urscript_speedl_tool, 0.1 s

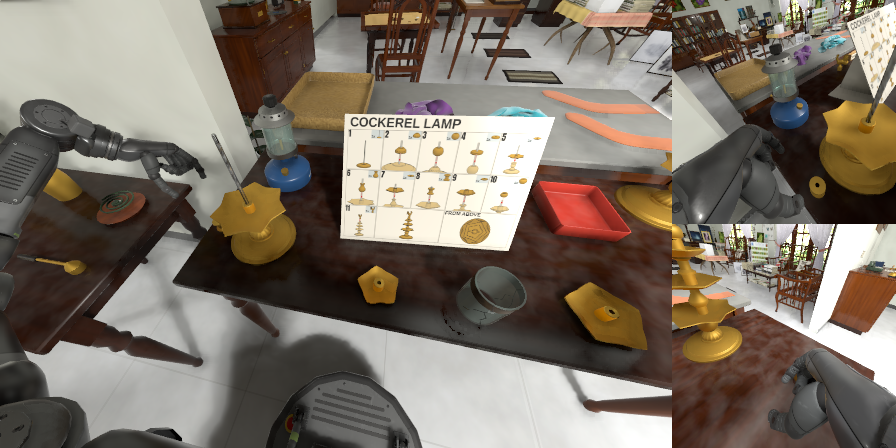R 791 393 134, -9 87 49, 99 1 17, 26, tips 15 18 124, 15 75 125, 7 43 74, -10 40 66, -22 39 59. L -383 357 428, 35 91 -21, -52 0 -85, 43, tips 15 -7 124, 15 -87 125, 6 -43 74, -10 -41 66, -22 -39 60. Base. Camera 498, -3 78 62, 100 4 0

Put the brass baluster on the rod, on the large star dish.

speedl(in_tool([-0.086, 0.203, -0.003, -0.19, -0.01, 0.28]), a=5) # right
rq_move(185) # right
set_thumb([0.000, 0.000, 0.000]) # right
set_index([0.000, 0.000, 0.000]) # right
set_middle([0.000, 0.000, 0.000]) # right
set_ring([0.000, 0.000, 0.000]) # right
set_little([0.000, 0.000, 0.000]) # right
speedl(in_tool([0.000, 0.000, 0.000, 0.00, 0.00, 0.00]), a=5) # left
rq_move(140) # left
set_thumb([0.000, 0.000, 0.000]) # left
set_index([0.000, 0.000, 0.000]) # left
set_middle([0.000, 0.000, 0.000]) # left
set_ring([0.000, 0.000, 0.000]) # left
set_little([0.000, 0.000, 0.000]) # left
set_base([0.000, 0.000, 0.00])
